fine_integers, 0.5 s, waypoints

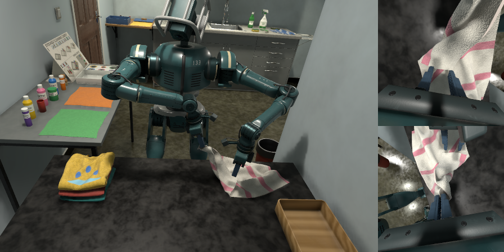R 364 99 907, -1 34 -94, 100 -8 -4, 4. L 442 250 828, -4 -10 -99, -92 40 -1, 36. Base. Camera 1255 -31 1540, -85 6 -52, 3 100 8
36431,9912,90726,-21048,-19339,-3338,395,44215,25005,82835,16785,-25558,926,3607,0,0,0

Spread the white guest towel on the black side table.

36445,9916,90763,-21027,-19360,-3332,0,42953,25278,79060,16428,-25836,983,3606,0,20,1
